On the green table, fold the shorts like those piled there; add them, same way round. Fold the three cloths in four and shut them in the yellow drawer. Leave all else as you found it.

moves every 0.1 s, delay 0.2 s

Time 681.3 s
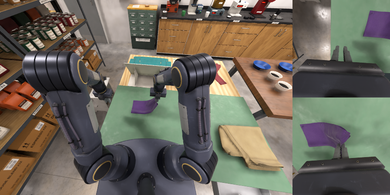C555 R518661354500600500600500490003e531547299 L430654345500600500600500490014e450540292 E500555

R490472497500499500500
R492471496500498500500
R493471495500498500500
R493471494500498500500
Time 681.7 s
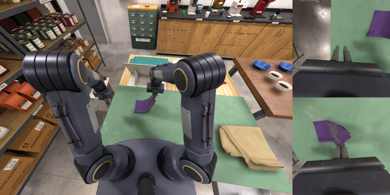C555 R514650354500600500600500491003e531544295 L430654345500600500600500490014e450540292 E500555

R493471494500498500500
R494471494500498500500
R494472494500498500500
R495472494500498500500
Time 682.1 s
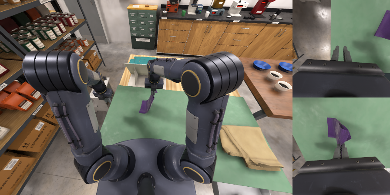C555 R510637352500600500600500494003e533540288 L430654345500600500600500490014e450540292 E500555

R499476490500497500500
R508483483500496500500e510492484
R516489478500496500500
R519491476500496500500
